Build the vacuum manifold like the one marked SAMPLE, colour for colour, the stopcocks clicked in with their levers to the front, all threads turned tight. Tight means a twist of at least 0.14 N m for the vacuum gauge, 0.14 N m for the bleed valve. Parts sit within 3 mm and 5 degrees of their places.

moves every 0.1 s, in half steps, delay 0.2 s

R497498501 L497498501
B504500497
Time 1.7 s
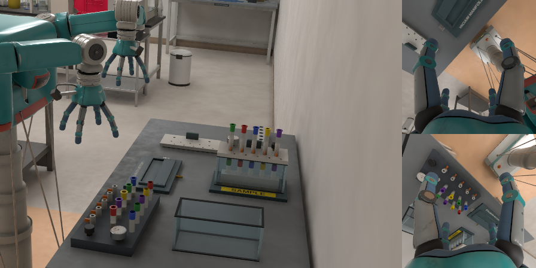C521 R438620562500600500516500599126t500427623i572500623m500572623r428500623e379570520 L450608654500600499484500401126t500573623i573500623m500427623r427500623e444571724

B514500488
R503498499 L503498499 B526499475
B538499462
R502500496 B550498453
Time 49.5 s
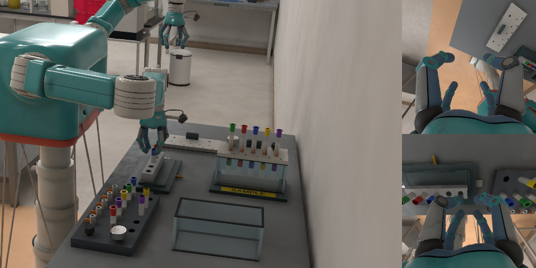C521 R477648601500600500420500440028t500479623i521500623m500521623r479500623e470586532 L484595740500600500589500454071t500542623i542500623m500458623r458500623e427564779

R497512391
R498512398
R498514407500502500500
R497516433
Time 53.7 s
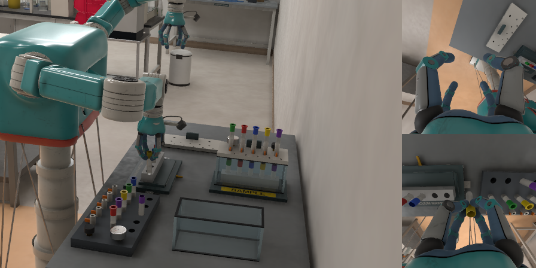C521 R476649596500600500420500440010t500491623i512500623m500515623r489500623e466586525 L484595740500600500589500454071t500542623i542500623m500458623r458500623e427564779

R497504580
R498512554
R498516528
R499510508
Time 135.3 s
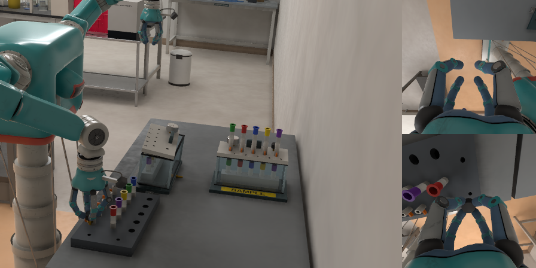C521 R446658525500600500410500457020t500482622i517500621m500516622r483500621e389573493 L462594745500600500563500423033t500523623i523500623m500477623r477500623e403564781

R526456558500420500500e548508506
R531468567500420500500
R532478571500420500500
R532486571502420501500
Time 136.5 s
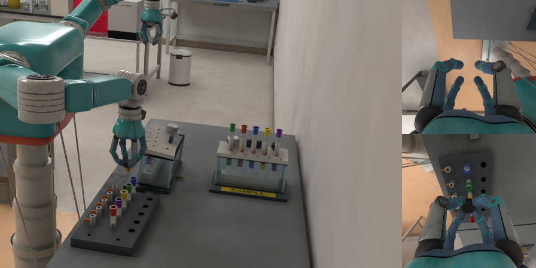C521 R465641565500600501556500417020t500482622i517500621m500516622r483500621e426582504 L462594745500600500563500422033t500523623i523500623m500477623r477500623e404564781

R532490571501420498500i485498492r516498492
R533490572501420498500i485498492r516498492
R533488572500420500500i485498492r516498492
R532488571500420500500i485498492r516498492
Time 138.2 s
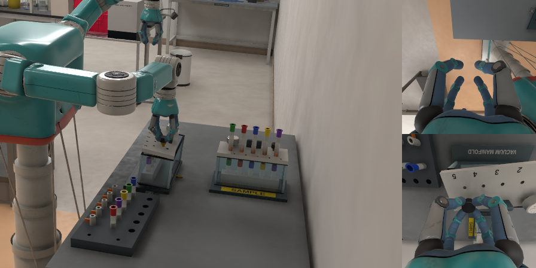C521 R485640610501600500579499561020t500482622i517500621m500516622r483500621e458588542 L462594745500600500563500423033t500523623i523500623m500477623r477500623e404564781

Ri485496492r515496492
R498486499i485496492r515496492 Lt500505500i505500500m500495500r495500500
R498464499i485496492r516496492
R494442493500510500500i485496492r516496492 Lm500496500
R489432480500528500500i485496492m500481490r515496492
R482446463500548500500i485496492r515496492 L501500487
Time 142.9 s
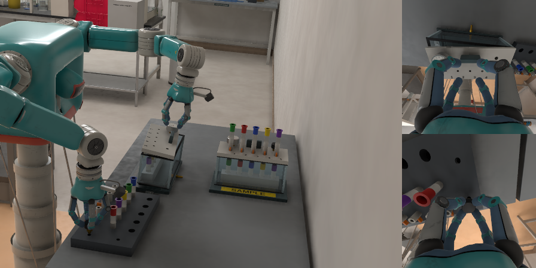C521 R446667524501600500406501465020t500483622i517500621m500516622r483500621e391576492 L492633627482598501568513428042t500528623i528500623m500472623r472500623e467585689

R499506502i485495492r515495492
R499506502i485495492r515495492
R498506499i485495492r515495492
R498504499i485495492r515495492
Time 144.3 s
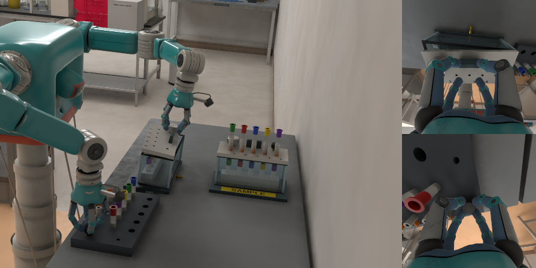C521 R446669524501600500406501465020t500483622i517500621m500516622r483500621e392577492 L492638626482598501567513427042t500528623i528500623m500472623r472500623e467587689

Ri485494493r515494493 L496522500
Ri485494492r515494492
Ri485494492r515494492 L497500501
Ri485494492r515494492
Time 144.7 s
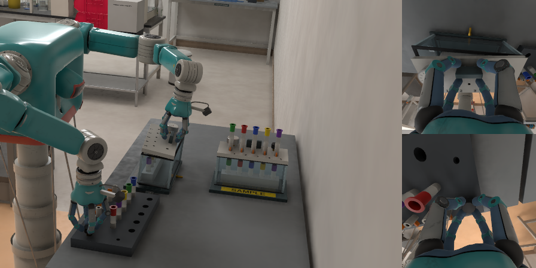C521 R446669524501600500406501465020t500483622i517500621m500516622r483500621e392577492 L491645626482598501567513427042t500528623i528500623m500472623r472500623e467591689

Ri485494492r515494492
Rt500510495i491497496m500489495r509497496 Lt500495500i495500500m500505500r505500500
Rt500502499i498499499m500498499r502499499
Rt500499500i501500500m500501500r499500500 Lt500495500m500505500r505500500
R500500500t500498500i502500500m500502500r498500500 Lt500495500i495500500m500505500r505500500
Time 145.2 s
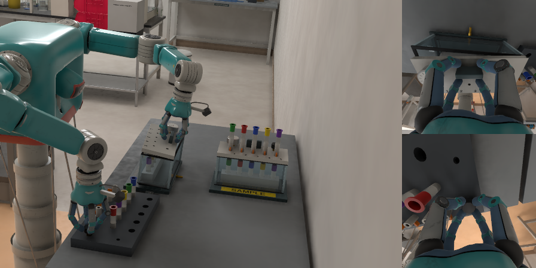C521 R446669524501600500406501465020t500483622i517500621m500516623r483500621e392577492 L491645626482598501567513427041t500527623i527500623m500473623r473500623e467591690

Rt500497500i503500500m500503500r497500500 Lt500495500i495500500m500505500r505500500
Rt500494500i506500501m500509500r493500501 Lt500495500i495500500m500505500r505500500
Rt500493500i508500501m500509500r492500501 Lt500495500i495500500m500506500r505500500
Ri506500501r494500501 Lt500495500i495500500m500506500r505500500
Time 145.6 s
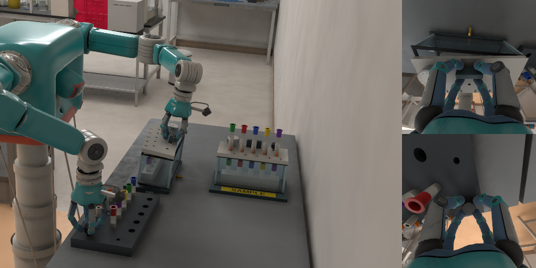C521 R446670524501600500406501465026t500480622i519500621m500519623r481500621e393578492 L491645626482598501567513427028t500520623i521500623m500479623r479500623e467591690

Rt500497501i504500501r497500501 Lt500499500i495500500m500506500r505500500
Rr498500501 Li495500500m500501500r505500500
Lt500495497i494500497m500507496r506500497
Lt500481490i477500485m500524484r523500485
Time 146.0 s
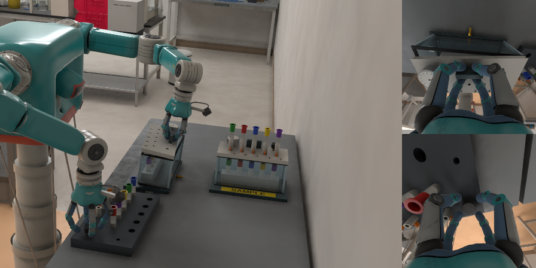C521 R446670524501600500406501465041t500473623i527500623m500528623r473500623e393578492 L491645626482598501567513427020t500517624i516500624m500484624r484500624e467591690

L498498499t500472481i464500470m500537470r535500471
Ri501500500 Lt500470477i461500464m500539464r538500464
R497492501 L498492499t500471478
R498480499 L500486500
R498470499 L500480500t500472479
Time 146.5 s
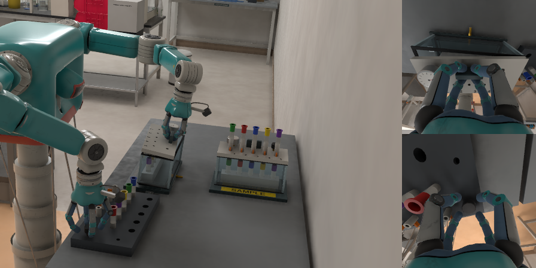C521 R446670524501600500406501465042t500473623i527500623m500528623r473500623e393578492 L491645626482598501567513427013t500513622i514500622m500486622r487500622e467591690

R497464501 L502474501m500539464
R497460501 L500472500499500497500
R497456501 L500472500500500491500
R498456499 L498470499499500487500
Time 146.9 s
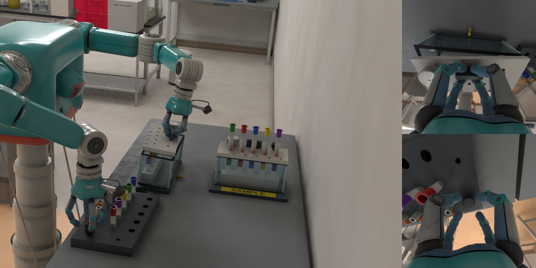C521 R446665524501600500406501465042t500473623i528500623m500528623r473500623e391575492 L492642626482598501567513427013t500513622i514500622m500486622r487500622e467590689

R498462499 L497470501500500485500
R498472499 L497470501500500485500
R499484502 L497474501499500487500
L497478501499500488500
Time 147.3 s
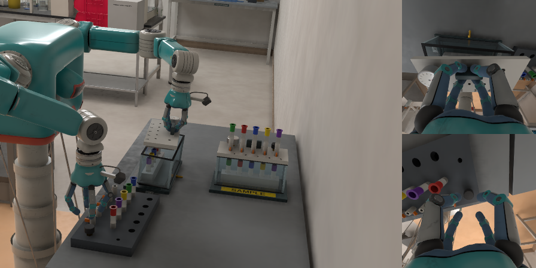C521 R446656524501600500406501465042t500473623i528500623m500528623r473500623e388571493 L492637626491600500568506427013t500513622i514500622m500486622r487500622e468586692

hold
hold
L498494499
hold
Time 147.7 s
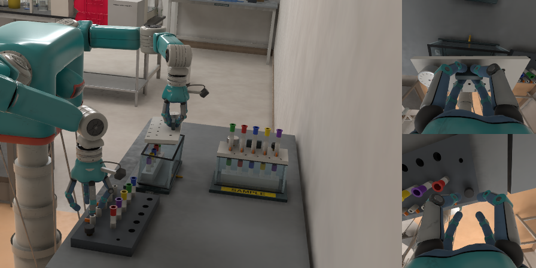C521 R446655524501600500406501465042t500473623i528500623m500528623r473500623e387570493 L492634626500600500568500426013t500513622i514500622m500486622r487500622e468583694

hold
R504482515500502500500t500497500i502500500m500502500r497500500 L498494523
R511468534500504500500t500489500i511500500m500511500r489500500 L500494548500502500500
R524468563499508502500t500481500i519500500m500519500r481500500e548510502 L504492574
R533476587501512503500t500476500i525500500m500525500r475500500e575526503 L505492586502504501500
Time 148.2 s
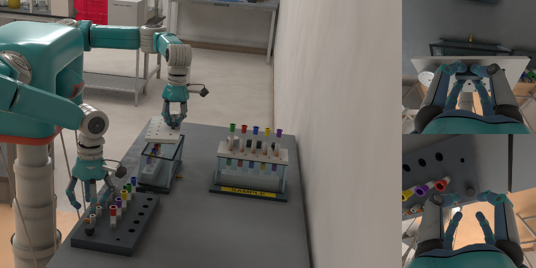C521 R447653526501600500406501466044t500471623i529500623m500529623r471500623e388570493 L492634629500600500568500426013t500513622i514500622m500486622r487500622e468583696

R539482599501512503500t500473500i528500500m500528500r472500500e594536510 L505492592
R536488600501514503500t500473500i529500500m500529500r471500500e600540517 L504492594500504500500
R538488601499514502500e606536528 L503492596
R539488603501514503500t500490499e610532543 L503490596501502503500t500473480
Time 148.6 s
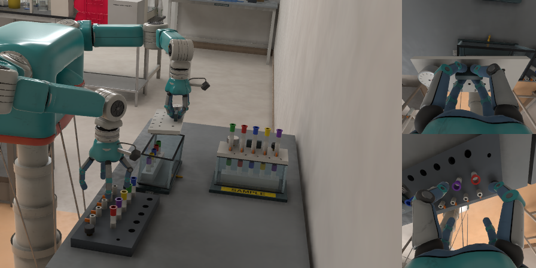C521 R454648544498600500404499473101t500442624i556500624m500557624r444500624e402575494 L494633647500600500566500425013t500513622i514500622m500486622r487500622e469583713

R539490603501514503500e605528549 L504490594501504503500
R537490602499516502500e602522561 L505492592
R537488602499516502500 L504492594500502500500
R537488602501514503500 L503492596500504500500
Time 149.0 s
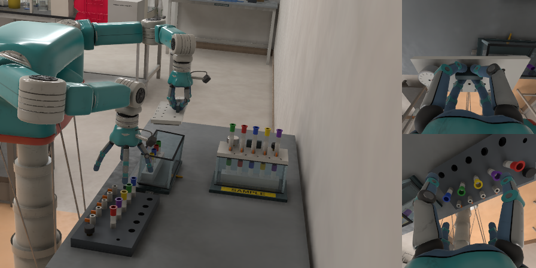C521 R462646566496600500401497484126t500428623i573500623m500573623r428500623e425582502 L495632668500600500564500423013t500513622i514500622m500486622r487500622e465582731

R538488601501514503500 L506490595
R537488602499514502500 L505490592502502501500
R539488603500514500500 L504492589502502501500
R540490601500514500500 L502492582502504501500
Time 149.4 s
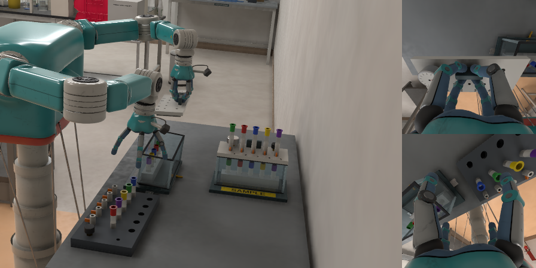C521 R471644588494600500400494495126t500427623i573500623m500573623r428500623e444586518 L496632688500600499562499422013t500513622i514500622m500486622r487500622e458582747

R538490601499514502500 L502492560
R536490600499514502500 L501492538
R536492595502514501500 L501494518500500500500
R532494585502512501500 L499494506
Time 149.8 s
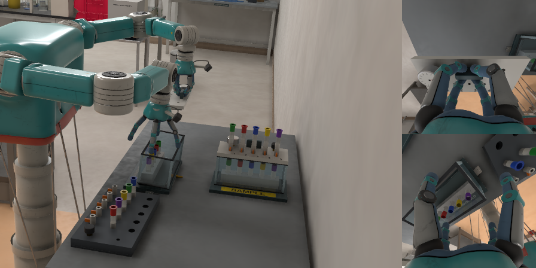C521 R479643610492600500400492505126t500427623i573500623m500573623r428500623e457587539 L497631703500600500561500421013t500513622i514500622m500486622r487500622e451581758

R521502560500508500500 Li462499463r538499464
R510508535
R504506515
hold
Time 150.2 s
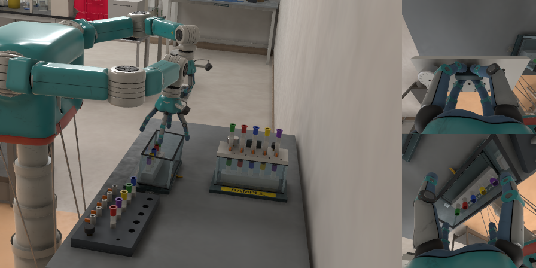C521 R485643626491600501401491513126t500427623i573500623m500573623r428500623e462588557 L498631705500600500561500421013t500513622i514500622m500486622r487500622e449581759

hold
hold
hold
R496512498
R495528498502500501500
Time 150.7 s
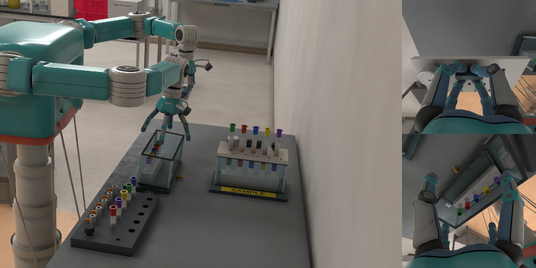C521 R485644628492600501401491513126t500427623i573500623m500573623r428500623e462588560 L498631705500600500561500421013t500513622i514500622m500486622r487500622e449581759

R495538498
R495540498
R494534499
R496522500 Lt500474481i462499463r538499464
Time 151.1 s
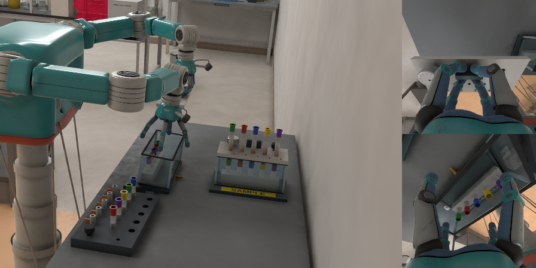C521 R485650627491600502401491513126t500427623i573500623m500573623r428500623e462591559 L498631705500600500561500421013t500513622i514500622m500486622r487500622e449581759

hold
R498500499
hold
hold
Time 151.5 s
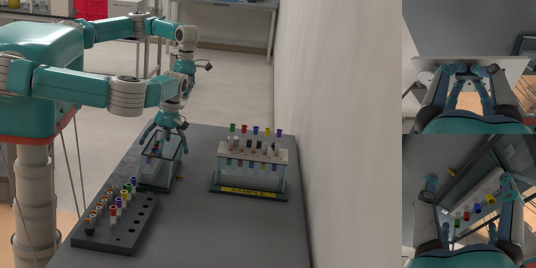C521 R485655627491600502401491513126t500427623i573500623m500573623r428500623e462595559 L498631705500600500561500421013t500513622i514500622m500486622r487500622e449581759

Rt500508501m500495501
Rt500509501m500488503 Li462499463m501539464r538499464
Rt500508501m500488503 Li462499463m501539464r538499464
Rt500508500m500488502 Li462499463m501539464r538499464
Rt500508499m500490500 Li462499463m501539464r538499464
Rt500508499m500492500 Li462499463m501539464r538499464
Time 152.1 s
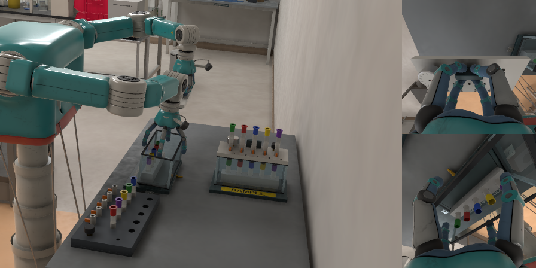C521 R485655627491600502401491513112t500436624i573500623m500562626r428500623e462595559 L498631705500600500561500421013t500513622i514500622m500486622r487500622e449581759

Rt500507499m500492499 Li462499463m501539464r538499464
Rm500491499 Li462499463m501539464r538499464
Rt500509498 Li462499463m501539464r538499464
Rt500509497m500489499 Li462499463m501539464r538499464
Rt500510497m500486499 Li462499463m501539464r538499464
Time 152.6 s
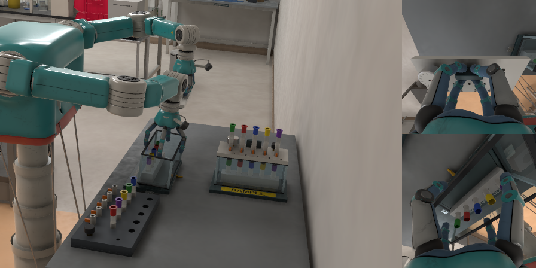C521 R485655627491600502401491513097t500445623i573500623m500555625r428500623e462595559 L498631705500600500561500421013t500513622i514500622m500486622r487500622e449581759

Rt500513497m500484499 Li462499463m501539464r538499464
Rt500517497 Lt500474482i462499463m501539464r538498464
Rt500522497 Li461498463m501539464r538498464
Li461498463m501539464r538498464
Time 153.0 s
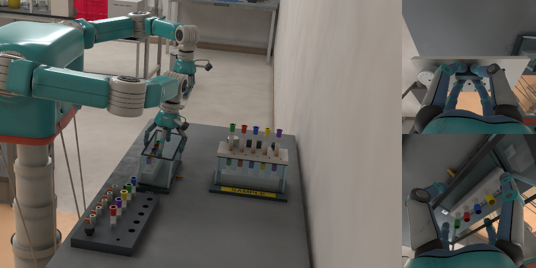C521 R485655627491600502401491513095t500447621i573500623m500555624r428500623e462595559 L498631705500600500561500421013t500513622i514500622m500486622r487500622e449581759

R497492501 Li461498463m501539464r538498464
Li461498463m501539464r538498464
Li461498463m501539464r538498464
Li461498463m501539464r538498464
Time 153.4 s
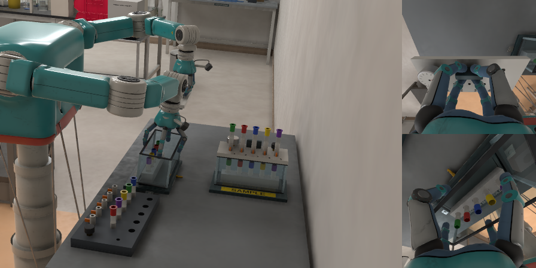C521 R485655627491600502401491513094t500452621i573500623m500560623r428500623e462595559 L498631705500600500561500421013t500513622i514500622m500486622r487500622e449581759

Li461498463m501539464r538498464
R496490500 Li461498463m501539464r538498464
R496482500 Li461498463m501539464r538498464
R494476499499500497500 Li461498463m501539464r538498464
R490472502498500495500 Li461498462m501539464r538498463
R488466503499500493500 Li461498462m501539464r538498463
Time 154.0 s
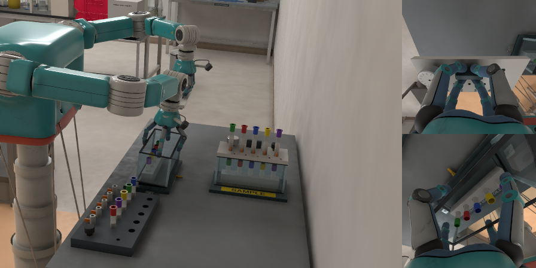C521 R484654627491600502401491513094t500452621i573500623m500560623r428500623e462594559 L498631705500600500561500421013t500513622i514500622m500486622r487500622e449581759

R487464505498500490500 Li461498462m501539464r538498463
R485466504498500490500 Li461498462m501539464r538498463
R485470504 Li461498462m501539464r538498463
R488476501499500497500 Li461498462m501539464r538498463
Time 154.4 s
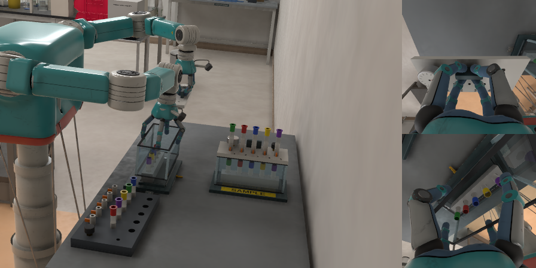C521 R483648628496600501401496513094t500452621i573500623m500560623r428500623e462590558 L498631705500600500561500421013t500513622i514500622m500486622r487500622e449581759

Li461498462m501539464r538498463
Li461498462m501539464r538498463
Lt500475482i461498462m501539464r538498463
Li461498462m501539464r538498463
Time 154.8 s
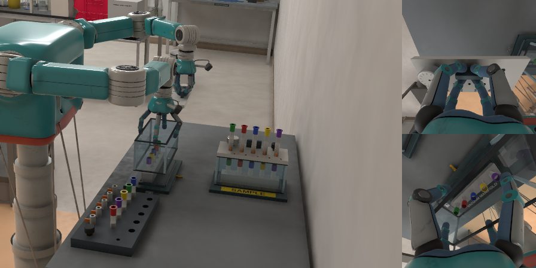C521 R481644628499600500401499513094t500452621i573500623m500560623r428500623e462587558 L498631705500600500561500421013t500513622i514500622m500486622r487500622e449581759

Li461498462m501539464r538498463
Li461498462m501539464r538498464
Li461498462m501539464r538498464
Li461498462m501539464r538498464
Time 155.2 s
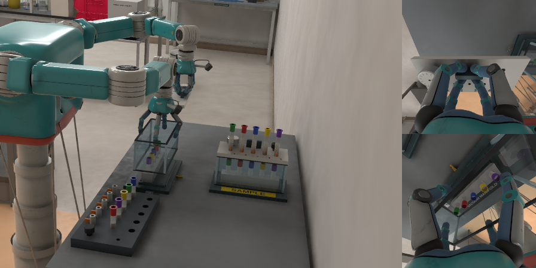C521 R481645628499600500401499513094t500452621i573500623m500560623r428500623e462587558 L498631705500600500561500421013t500513622i514500622m500486622r487500622e449581759

Li461498462m501539464r538498464
Li461498462m501539464r538498464
R497496501 Lt500475483i461498462m501539464r538498464
Li461498462m501539464r538498464
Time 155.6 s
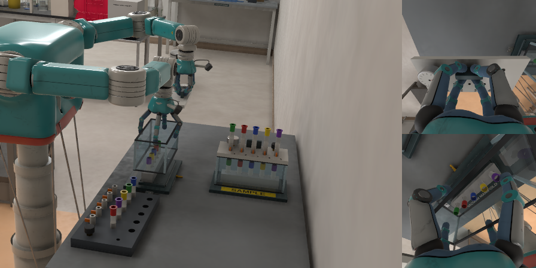C521 R481645628499600500401499513094t500452621i573500623m500560623r428500623e462587558 L498631705500600500561500421013t500513622i514500622m500486622r487500622e449581759

Li461498462m501539464r538498464
Li461498462m501539464r538498464
Li461498462m501539464r538498464
R498496499 Li461498462m501539464r538498464
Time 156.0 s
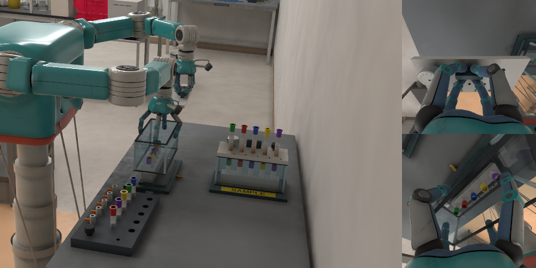C521 R481645628499600500401499513094t500452621i573500623m500560623r428500623e462588558 L498631705500600500561500421013t500513622i514500622m500486622r487500622e449581759

R503506497 Li461498461m501539464r538498463
R508518497501500498500 Li461498461m501539464r538498463
R505526498 Li461498461m501539464r538498463
R501530498 Li461498462m501539464r538498463
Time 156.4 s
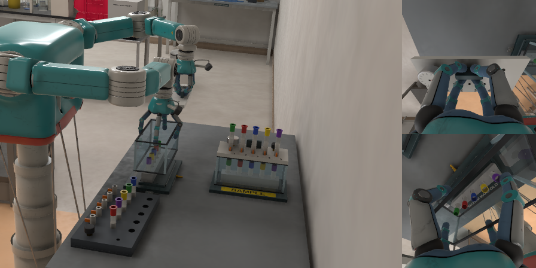C521 R481646628499600500401499513094t500452621i573500623m500560623r428500623e462588558 L498631705500600500561500421013t500513622i514500622m500486622r487500622e449581759

R498526499503500499500 Li461498461m501539463r538498463
R496522500 Li461498461m501539464r538498463
R496516498 Li461498461m501539463r538498463
R497512501 Li461498461m501539463r538498463
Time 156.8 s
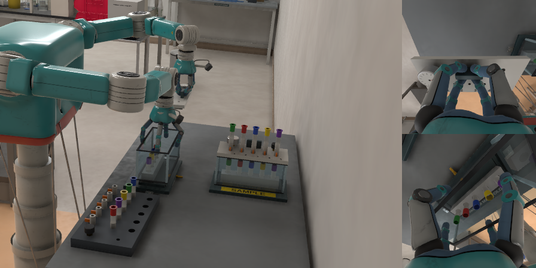C521 R483653628500600501401500513094t500452621i573500623m500560623r428500623e462592558 L498631705500600500561500421013t500513622i514500622m500486622r487500622e449581759

R497504501 Li461498461m501539463r538498463
Li461498461m501539463r538498463
Li461498461m501539463r538498463
Li461498461m501539463r538498463
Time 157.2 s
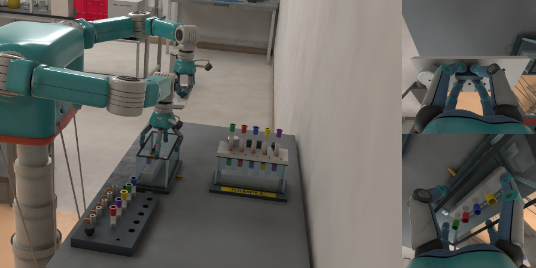C521 R483656628500600501401500513094t500452621i573500623m500560623r428500623e462594558 L498631705500600500561500421013t500513622i514500622m500486622r487500622e449581759

Li461498461m501539463r538498463
Li461498461m501539463r538498463
R496500498t500496502m500484501 Li461498461m501539463r538498463
Rt500499501m500495501 Li461498461m501539463r538498463
R498498499t500501500m500501500 Li461498461m501539463r538498463
Rt500502499m500505500 Li461498461m501539463r538498463
Rt500500499m500505500 Lt500476484i461498461m501539464r538498463
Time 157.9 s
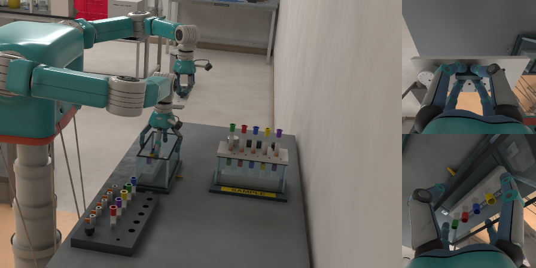C521 R482656628500600501401500513097t500448622i573500623m500558623r428500623e461594558 L497631705500600500561500421013t500513622i514500622m500486622r487500622e449581759

Rt500498500m500504500 Li461498461m501539464r538498463
Rt500498500m500503500 Li461498461m501539464r538498463
Li461498461m501539464r538498463
Rt500493501i498500500m500502500r502500500 Li461498461m501539464r538498463
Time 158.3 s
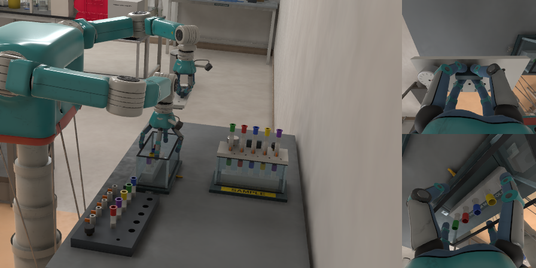C521 R483657628500600501401500513103t500448621i573500623m500565623r428500623e462594558 L498631705500600500561500421013t500513622i514500622m500486622r487500622e449581759

Rt500488502i496500500r504500500 Li461498461m501539464r538498463
R497494501t500488502i495500500r505500500 Li461498461m501539464r538498463
R497484501t500492501 Li461498461m501539464r538498463
R497472501 Li461498461m501539464r538498463
R498464499t500498500 Li461498461m501539464r538498463
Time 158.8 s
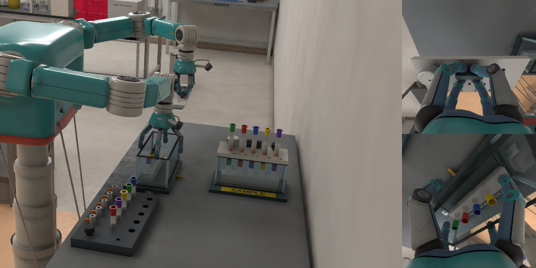C521 R483656628500600501401500513117t500437623i569500624m500567623r432500624e462594558 L498631705500600500561500421013t500513622i514500622m500486622r487500622e449581759

R498462499 Li461498461m501539464r538498463
R498460499 Li461498461m501539464r538498463
R498462499 Li461498461m501539464r538498463
R498474499 Li461498461m501539464r538498463
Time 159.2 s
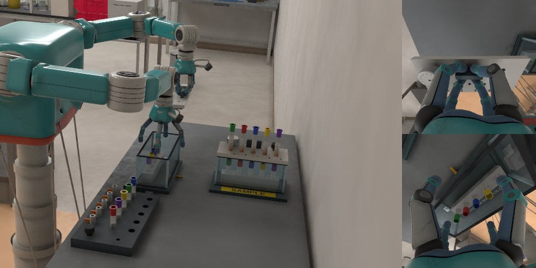C521 R482651628500600501401500513121t500433623i567500624m500567623r433500624e462591558 L498631705500600500561500421013t500513622i514500622m500486622r487500622e449581759

Li461498461m501539464r538498463
Li461498460m501539463r538498463
Li461498460m501539463r538498463
R497494501t500505500i497500500m500495500r503500500 Li461498460m501539463r538498463
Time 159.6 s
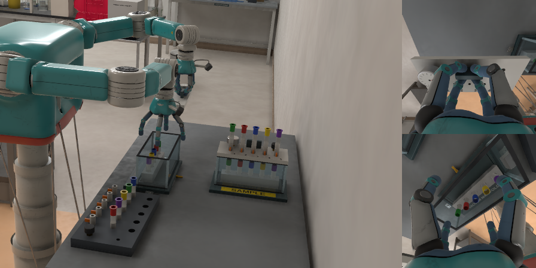C521 R482645628500600501401500513121t500433623i567500624m500567623r433500624e462588557 L498631705500600500561500421013t500513622i514500622m500486622r487500622e449581759

R498474499t500512500i489500500m500488500r511500500 Li461498460m501539463r538498463
R496450494t500512500m500488500 Li461498460m501539463r538498463
R488436473500498500500t500509500i490500500m500488500r510500500 Li461498460m501539463r538498463
R478436446500494500500t500505500i489500500m500488500r510500500 Li461498460m501539463r538498463
R470464421500490500500t500504500i489500500m500488500r511500500 Li461498460m501539463r538498463
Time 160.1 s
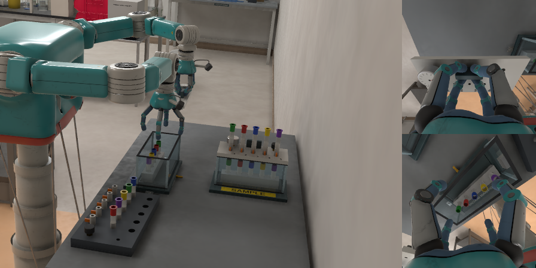C521 R482639627500600501401500513099t500444623i558500624m500556623r442500624e461585557 L498631705500600500561500421013t500513622i514500622m500486622r487500622e449581759

R463496407500488500500t500504500i489500500m500488500r510500500 L495492496i461498460m501539463r538498463
R459514400500486500500t500506500i489500500m500488500r511500500 L493488477i461498460m501539463r538498463
R460516399500486500500t500508500i489500500m500488500r511500500 L490484454i461498460m501539463r538498463
R461518397499486502500t500509500i488500500m500488500r512500500 L486488424i461498460m501539463r538498463
